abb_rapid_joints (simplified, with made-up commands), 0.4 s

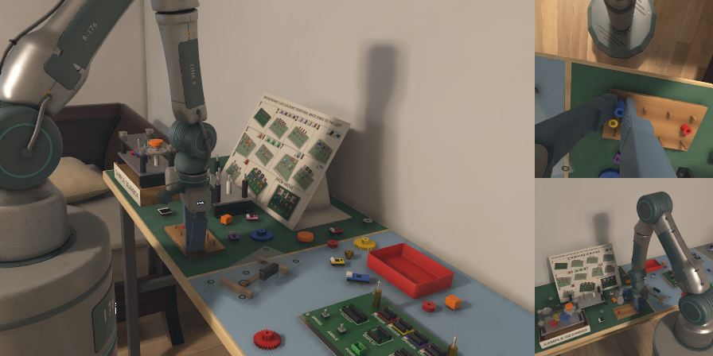R joints -41 35 137 -1 9 24, 304 237 822, 0 0 -100, -31 95 0, 12. Torso joints 199. Base. Camera 355 -786 1363, 10 93 -35, 100 -9 5
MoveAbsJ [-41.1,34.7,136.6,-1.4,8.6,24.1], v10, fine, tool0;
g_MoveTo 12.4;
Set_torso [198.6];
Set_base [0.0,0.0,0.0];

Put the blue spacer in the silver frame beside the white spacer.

MoveAbsJ [-41.0,32.4,136.9,-1.1,10.8,23.8], v40, fine, tool0;
g_MoveTo 8.9;
